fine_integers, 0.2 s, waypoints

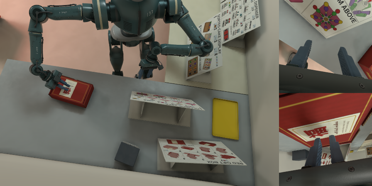R 367 -483 98, 32 62 -72, -90 43 -3, 17. L 385 7 158, 40 -30 -87, 16 -91 39, 56. Base. Camera 905 -206 1313, -33 13 -93, 17 98 8
36740,-48322,9787,-13127,20438,4946,1724,38472,660,15786,27056,3330,5233,5586,0,0,0

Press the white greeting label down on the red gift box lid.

36644,-48306,8685,-13119,20418,4996,1724,38503,611,15773,27064,3327,5231,5586,2,-7,1
